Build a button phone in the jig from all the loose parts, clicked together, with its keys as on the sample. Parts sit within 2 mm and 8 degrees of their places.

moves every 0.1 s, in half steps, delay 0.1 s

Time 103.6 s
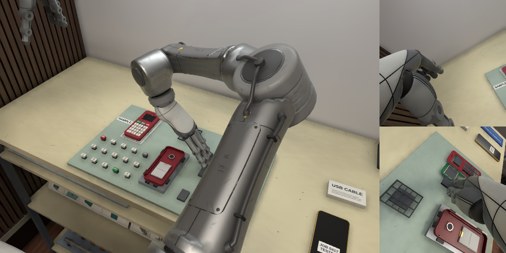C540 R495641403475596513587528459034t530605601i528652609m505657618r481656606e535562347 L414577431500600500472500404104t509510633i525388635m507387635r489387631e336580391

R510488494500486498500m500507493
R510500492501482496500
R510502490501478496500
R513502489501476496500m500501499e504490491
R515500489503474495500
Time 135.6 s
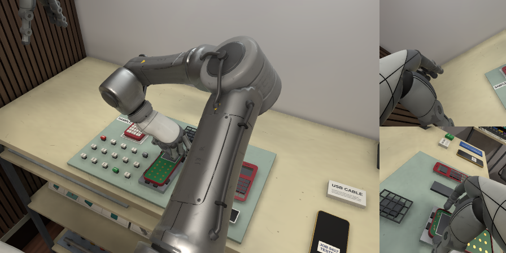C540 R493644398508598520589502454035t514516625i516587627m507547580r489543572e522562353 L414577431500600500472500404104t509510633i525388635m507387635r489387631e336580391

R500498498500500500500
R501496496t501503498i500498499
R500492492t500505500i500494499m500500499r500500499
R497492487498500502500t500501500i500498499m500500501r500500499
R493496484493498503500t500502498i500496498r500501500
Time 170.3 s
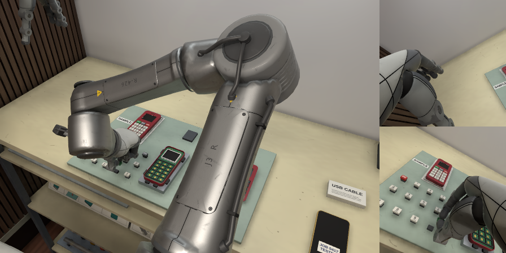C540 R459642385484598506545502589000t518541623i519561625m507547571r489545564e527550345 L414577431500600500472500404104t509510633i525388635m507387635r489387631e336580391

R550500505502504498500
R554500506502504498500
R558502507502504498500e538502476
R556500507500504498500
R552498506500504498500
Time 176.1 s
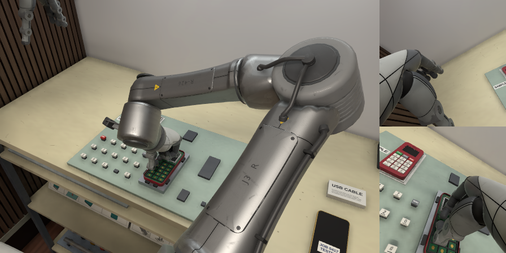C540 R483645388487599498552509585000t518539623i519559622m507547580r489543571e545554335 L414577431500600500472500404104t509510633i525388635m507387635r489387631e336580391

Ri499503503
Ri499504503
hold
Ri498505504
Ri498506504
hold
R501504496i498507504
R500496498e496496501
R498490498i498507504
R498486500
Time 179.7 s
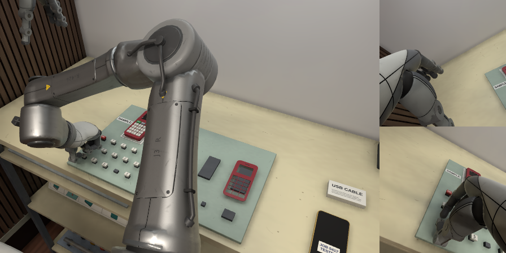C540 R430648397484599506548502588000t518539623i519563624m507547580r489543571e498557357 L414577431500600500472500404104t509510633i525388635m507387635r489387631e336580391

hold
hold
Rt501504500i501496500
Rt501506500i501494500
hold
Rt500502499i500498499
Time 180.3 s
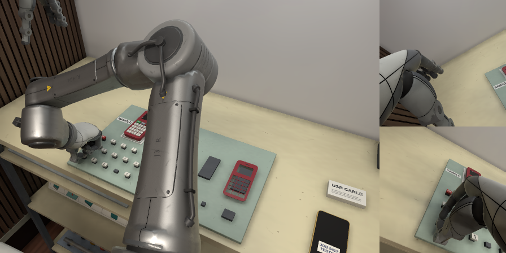C540 R431648397484599506548502588000t518541624i519560625m507547580r489543571e498557357 L414577431500600500472500404104t509510633i525388635m507387635r489387631e336580391

Rt501505497i501495497m500500498r500500498
Rm500500496r500500497
Rt501507498i501494497r500500497
Rm500500497r500500497
Rm500500497r500500497
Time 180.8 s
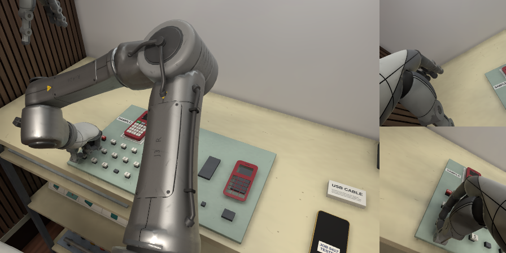C540 R431648397484599506548502588000t518541623i520560625m507547576r489543568e498557357 L414577431500600500472500404104t509510633i525388635m507387635r489387631e336580391

hold
Rm500500497r500501498
hold
hold
R500492498
R503482497
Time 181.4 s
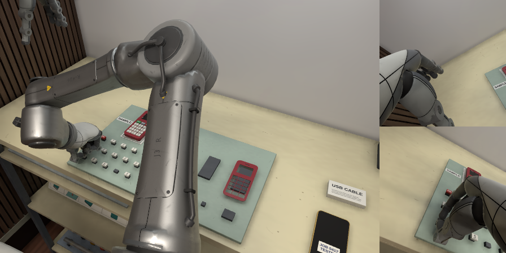C540 R431648397484599506548502588000t518541624i520560625m507547572r489544564e498557357 L414577431500600500472500404104t509510633i525388635m507387635r489387631e336580391

R512474494
R522472493
R530480493
R537492490502502502500
R542498487
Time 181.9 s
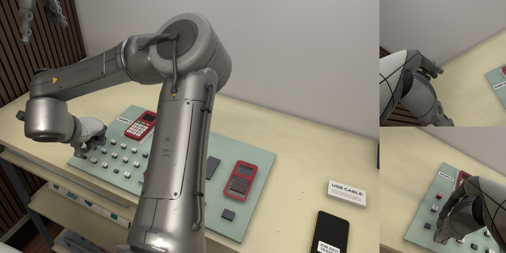C540 R436643396484598507548502588000t518541624i520560625m507547572r489544564e503554354 L414577431500600500472500404104t509510633i525388635m507387635r489387631e336580391

R548498486500502500500e536490488
R555498486500504500500
R561498485502504500500
R567498486502504500500
R569496487502504500500
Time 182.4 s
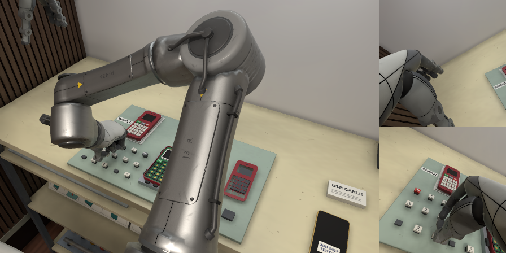C540 R450643393483598509550501586000t518541624i520560625m507547572r489544564e515551350 L414577431500600500472500404104t509510633i525388635m507387635r489387631e336579391

R570496483502504500500
R570498481502506500500
R568498483
R565498484500504498500
R560498487500504498500e544498469
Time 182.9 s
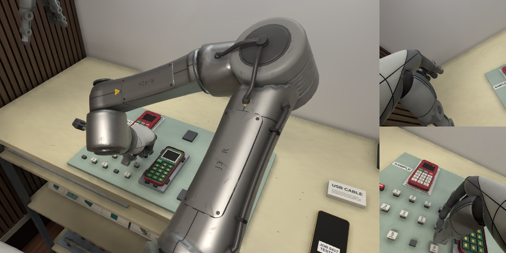C540 R469642389482598511554500584000t518541624i520560625m507547572r489544564e531550342 L414577431500600500472500404104t509510633i525388635m507387635r489387631e336580391

R552498489502504500500
R545498490
R539500490500502500500
R525504491
R510506494
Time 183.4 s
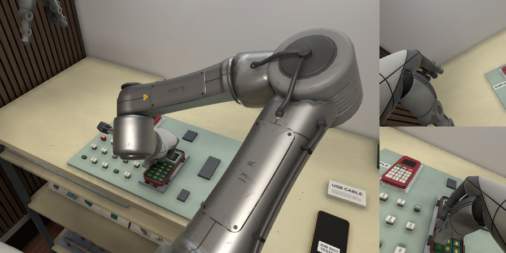C540 R482642387482598512556500583000t518541624i520560625m507547572r489544564e543550334 L414577431500600500472500404104t509510633i525388635m507387635r489387631e336580391

R505506495
R503506495
hold
hold
hold
R504498499500498502500
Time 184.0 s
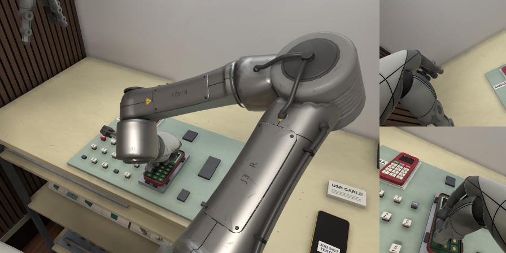C540 R483644386483598512556500583000t518541624i520560625m507547572r489544564e544551334 L414577431500600500472500404104t509510633i525388635m507387635r489387631e336580391

R506500501499494506500
R506500501
R504500499
hold
hold
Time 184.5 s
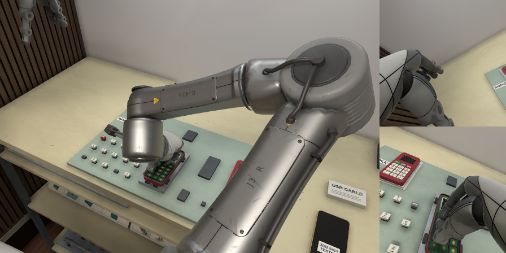C540 R483644387480597511553502584000t518541624i520560625m507547572r489544564e547552332 L414577431500600500472500404104t509510633i525388635m507387635r489387631e336580391

hold
R500498498500498502500
R500498498497496503500
hold
R500500498
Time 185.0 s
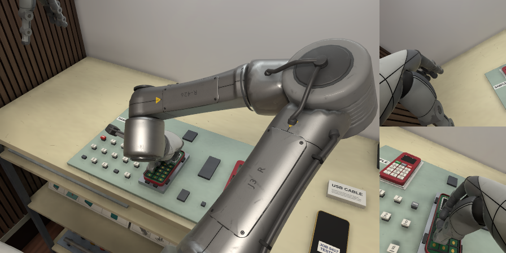C540 R483644387479597510552503585000t518541624i520560625m507547572r489544564e548553331 L414577431500600500472500404104t509510633i525388635m507387635r489387631e336580391

hold
hold
R500498498498500502500
R500496498497500503500
hold
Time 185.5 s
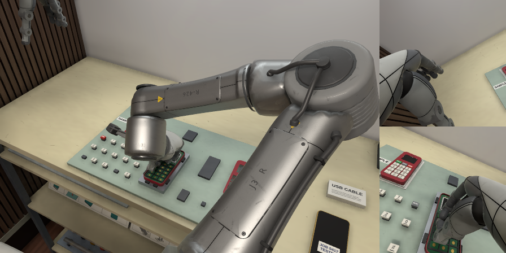C540 R483644387478597508552504585000t518541624i520560625m507547572r489544564e548553331 L414577431500600500472500404104t509510633i525388635m507387635r489387631e336580391

hold
hold
R500500498
hold
hold
hold
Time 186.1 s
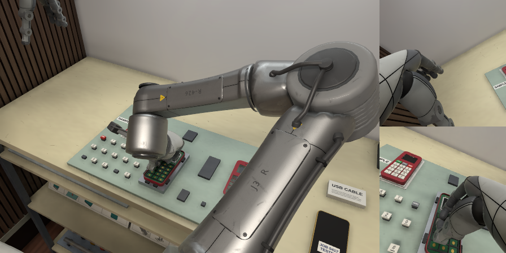C540 R483644387477597508552505585000t518541624i520560625m507547572r489544564e549553331 L414577431500600500472500404104t509510633i525388635m507387635r489387631e336580391

R501500496
hold
R501500496
R501502496
hold
hold
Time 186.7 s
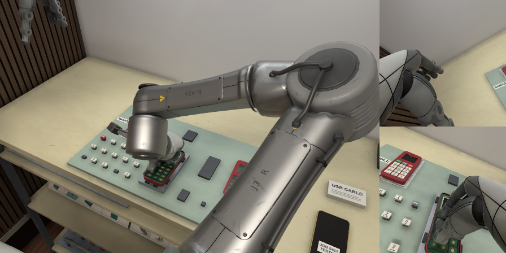C540 R483644387477597508552505585000t518541624i520560625m507547572r489544564e549553331 L414577431500600500472500404104t509510633i525388635m507387635r489387631e336580391

Rt502507497i500495498m500501500r500501499
Rt501506497i500496498
Rt500502499i500499499m499500500r500500499
Rt500499500i501500500m500499500r500499501
Ri501501500
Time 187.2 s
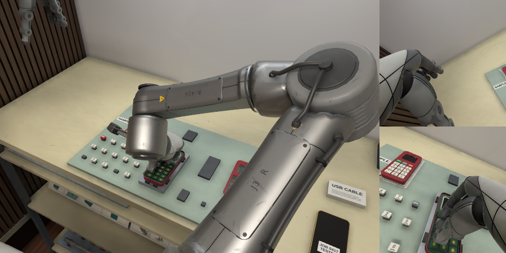C540 R483644386477597508552505585000t518541623i519560624m507548572r489545564e549553331 L414577431500600500472500404104t509510633i525388635m507387635r489387631e336580391

R501500496t500499500
Rt500498500i500502500
Rt500498500i499503501
Ri499504501
Rt500499500
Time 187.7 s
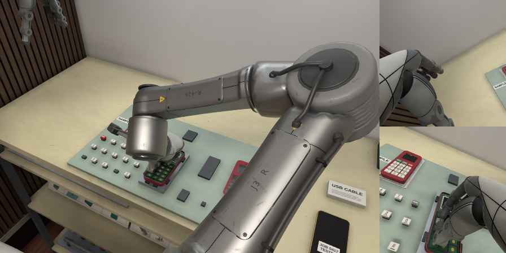C540 R483645386477597508552505585000t518539624i520561624m507547572r489544565e549553331 L414577431500600500472500404104t509510633i525388635m507387635r489387631e336580391

hold
Ri499503501
R500496498
R500494498m500500501
R500494498i500501501
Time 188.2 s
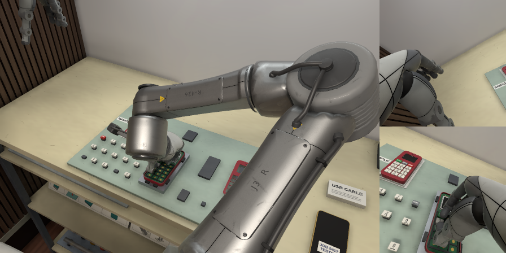C540 R483644386477597508552505585001t517538624i519564624m507547572r489544565e549553331 L414577431500600500472500404104t509510633i525388635m507387635r489387631e336580391

Ri500499500m500500502r500500501
Rt500501499i500497499m500500504r500499504
Rm500500505r500499505
Rt500502499m500500502r500500505
R498494500m499500502r500500503e494494501
